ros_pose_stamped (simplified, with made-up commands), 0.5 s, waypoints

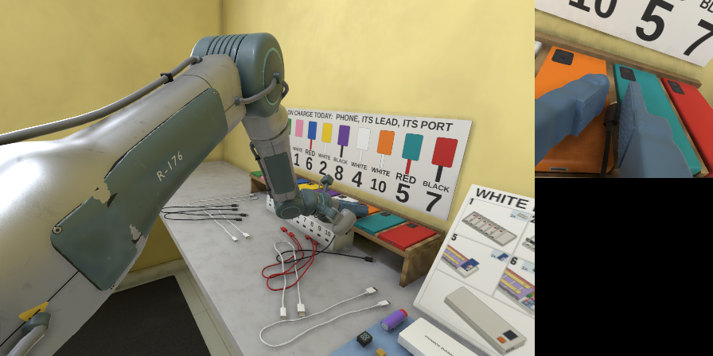R 615 559 129, 96 15 -22, 17 -98 10, 15. Base. Camera 199 -83 426, 19 94 -28, 98 -19 4
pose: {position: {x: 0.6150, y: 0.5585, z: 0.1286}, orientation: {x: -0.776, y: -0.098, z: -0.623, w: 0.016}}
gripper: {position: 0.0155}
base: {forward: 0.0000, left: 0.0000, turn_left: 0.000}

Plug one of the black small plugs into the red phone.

pose: {position: {x: 0.6150, y: 0.5582, z: 0.1255}, orientation: {x: -0.777, y: -0.099, z: -0.622, w: 0.014}}
gripper: {position: 0.0053}
base: {forward: -0.0001, left: 0.0000, turn_left: 0.000}
